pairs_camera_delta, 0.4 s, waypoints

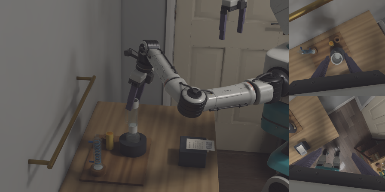R 392 -283 2051, -2 89 46, 70 -31 64, 128. L -46 30 1830, -25 81 53, 41 -41 81, 63. Camera 1100, 2 -89 -46

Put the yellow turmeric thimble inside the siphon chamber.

R: position x=+0 y=+0 z=+0 | L: position x=-5 y=-38 z=-19 rotation rx=-0.2 ry=+0.8 rz=-0.4
